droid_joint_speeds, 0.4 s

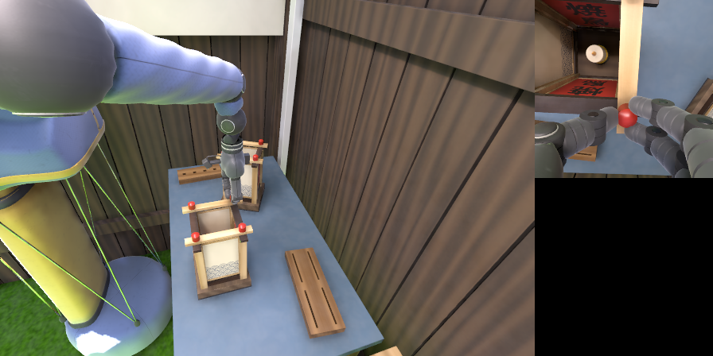R joints 115 50 -124 123 -69 6 64, 629 -294 1066, -1 2 -100, -9 100 2, 6, tips 0 -16 175, 15 14 177, -15 12 176. Torso joints 825. Base. Camera 574 -945 1626, 19 78 -60, 98 -21 5

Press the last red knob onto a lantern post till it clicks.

[0.02, 0.01, 0.02, 0.02, -0.02, 0.02, 0.02, 1.00, 0.000, 0.000, 0.000, 0.000, 0.000, 0.000, 0.000, 0.000, 0.000, 0.001, 0.000, 0.000, 0.000]
